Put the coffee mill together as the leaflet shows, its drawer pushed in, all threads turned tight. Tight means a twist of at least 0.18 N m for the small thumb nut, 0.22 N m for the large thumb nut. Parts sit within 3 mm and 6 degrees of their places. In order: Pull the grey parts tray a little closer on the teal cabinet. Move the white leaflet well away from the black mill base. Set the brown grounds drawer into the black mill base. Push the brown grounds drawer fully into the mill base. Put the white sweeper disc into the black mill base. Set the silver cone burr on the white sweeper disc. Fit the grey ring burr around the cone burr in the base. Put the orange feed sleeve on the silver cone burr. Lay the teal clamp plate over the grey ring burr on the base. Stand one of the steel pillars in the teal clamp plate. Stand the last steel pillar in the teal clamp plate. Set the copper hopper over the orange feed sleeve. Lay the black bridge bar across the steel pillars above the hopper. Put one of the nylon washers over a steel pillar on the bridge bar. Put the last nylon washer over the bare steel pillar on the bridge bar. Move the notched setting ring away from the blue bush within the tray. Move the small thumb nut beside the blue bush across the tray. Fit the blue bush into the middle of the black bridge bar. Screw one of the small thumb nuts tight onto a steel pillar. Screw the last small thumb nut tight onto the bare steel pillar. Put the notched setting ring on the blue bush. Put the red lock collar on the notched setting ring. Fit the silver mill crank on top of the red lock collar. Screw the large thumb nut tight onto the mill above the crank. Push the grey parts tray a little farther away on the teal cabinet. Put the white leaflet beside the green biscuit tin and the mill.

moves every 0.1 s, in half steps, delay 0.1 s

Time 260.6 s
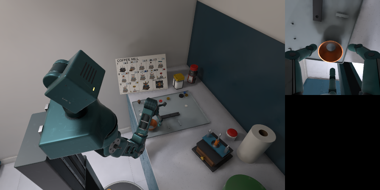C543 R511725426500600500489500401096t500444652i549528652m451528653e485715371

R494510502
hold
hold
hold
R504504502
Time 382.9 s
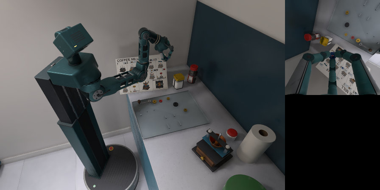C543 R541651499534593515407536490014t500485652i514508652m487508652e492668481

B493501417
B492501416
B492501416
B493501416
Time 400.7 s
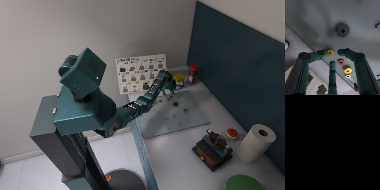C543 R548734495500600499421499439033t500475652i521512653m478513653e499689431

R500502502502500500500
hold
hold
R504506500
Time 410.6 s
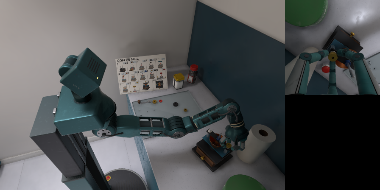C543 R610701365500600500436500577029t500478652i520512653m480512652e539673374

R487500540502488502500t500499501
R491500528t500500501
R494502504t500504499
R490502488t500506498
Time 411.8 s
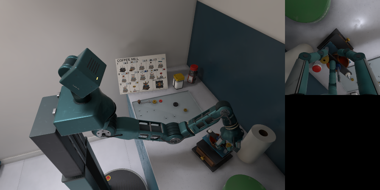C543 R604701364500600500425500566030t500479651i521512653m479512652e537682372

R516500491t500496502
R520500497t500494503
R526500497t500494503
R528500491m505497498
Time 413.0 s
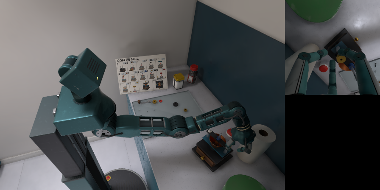C543 R615701363499600500425499566030t500475652i523513653m483510650e541667371

R489502526
R491500532i496498499
R495502534i494496498
R503502528i491495497
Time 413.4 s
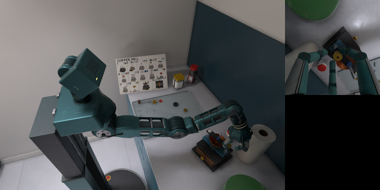C543 R613701366499600500425499566036t500475652i527516654m480512652e540670373

R505500520i490494496
R486500510i489494496
R466500505i490494496
R470500497i497498499
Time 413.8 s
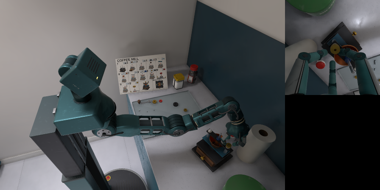C543 R611701371500600500425499566031t500475652i521512652m479512652e539672375

R488500490i503502501
R494500488i504503502
R494500490t500504499
Rt500505499i502501501
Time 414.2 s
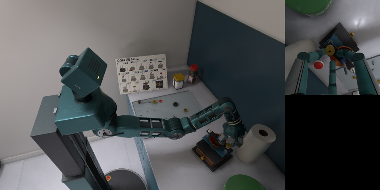C543 R609701370500600501425500566032t500472653i519511651m479512652e538677375

hold
Rt500506498
hold
R492500494t500506498
R488500486t500507498
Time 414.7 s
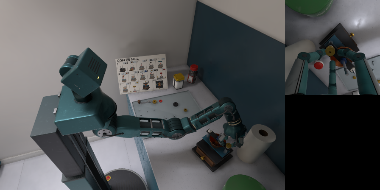C543 R609701370500600501424500566033t500473653i521512652m479512652e538677375

R483500481
R477500479
R473500485t500509497
R474500493t500510496
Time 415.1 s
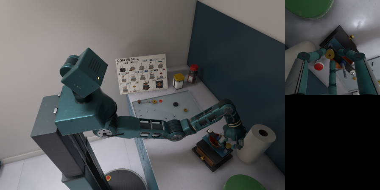C543 R607701367500600500425500566034t500472654i521512652m479512652e538679373

R478500499t500511496
R494500486
R509500470
R515500475
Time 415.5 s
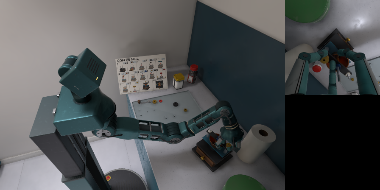C543 R604701364500600500425500566029t500479651i521512652m479512652e537682372

R516500491t500496502m499500500
R520500497t500493502
R526500495t500494502m503498499
R528500491
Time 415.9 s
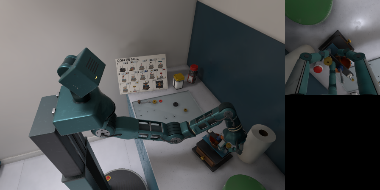C543 R606701362499600501425499566033t500479651i521512652m475515653e538679370

R526502485m507496498
R517500481m508495498
R511498484t500499500m509495497
R520498505m511494497
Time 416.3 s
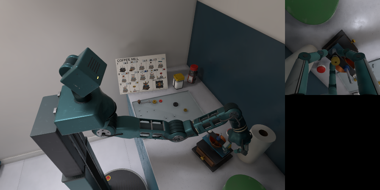C543 R611701361499600501425499566036t500476652i521512652m473516654e539674369

R527500525m511494496
R515500526m506497498
R497500518m498501500
R489500520m496502502
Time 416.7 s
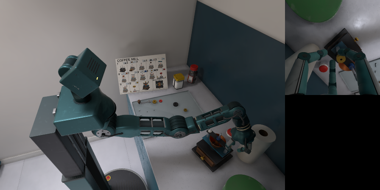C543 R615701362499600500425499566030t500475652i523513653m483510651e541667371

R489500528m496503502
R493500532
R497502532i494496498
R503502528i491495497
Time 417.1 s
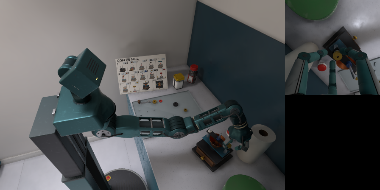C543 R613701366499600500425499566037t500475652i528516654m479512652e540670373

R505502520i489494497
R486500512i489493496
R466500507i489494496
R470500497i495497498
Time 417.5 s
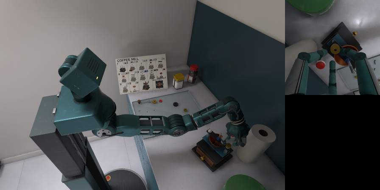C543 R612701371500600500425499566032t500475652i521512652m479512652e539672376

R486500486i502501501
R489502478t500502500i505503502
R485500474t500503500
R479500477t500505499
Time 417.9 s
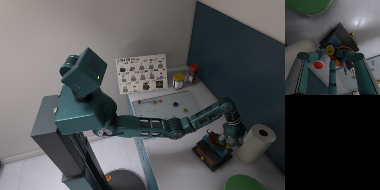C543 R608701370500600501425500566033t500472653i519511651m479512652e538677375

R475502483t500507498
R476500493t500508498
R480500499t500509497
R493500482t500509497
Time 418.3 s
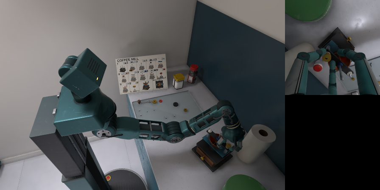C543 R605701365500600501425500566035t500471654i521512652m479512652e537681373

R509500468t500509497
R515500475t500503499
R516500491t500497501
R522500497t500495501
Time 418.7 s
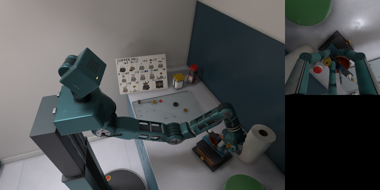C543 R605701361499600501425499566031t500480651i521512652m477513653e537680370

R526502497t500496501
R526502491m506497498
R522502487m507496497
R512500488m509495497
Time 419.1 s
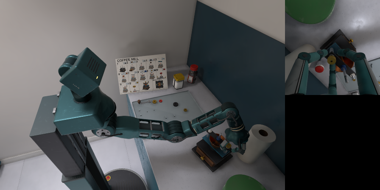C543 R609701362499600501425499566036t500476652i521512652m473515654e539676370

hold
R500498494m511494496
Rm512493496
hold
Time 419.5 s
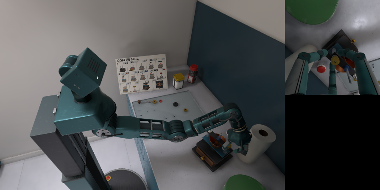C543 R611701361499600501425499566036t500476652i521512652m473515654e539674370

Rm513493495
Rm513492495
hold
R500498488m514492494
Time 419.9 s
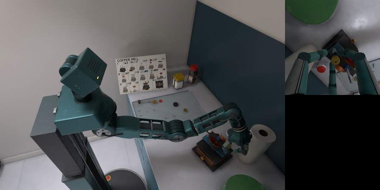C543 R611701361500600501425499566035t500476652i521512652m475515653e539674370

R503498484m514492494
R514498492m515491494
R524498511
R519498523
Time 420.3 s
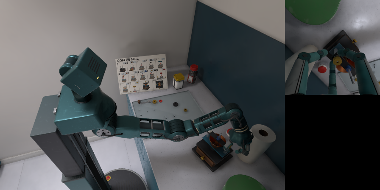C543 R613701361499600501425499566031t500476652i521512652m480512652e540672369

R503498522m498501501
R491500518m491505504
R489502524m490506504
R491500530
